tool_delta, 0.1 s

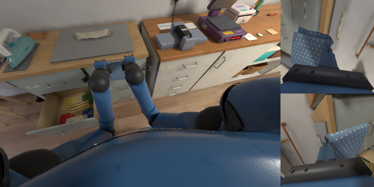R -70 399 446, -21 41 89, 9 91 -40, 3. L -211 400 414, -21 41 89, -10 -91 39, 3. Base. Camera 1334, 0 88 48, 100 0 0

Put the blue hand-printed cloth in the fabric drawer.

R500500500500500500497 L500500500500500500497 B500535500
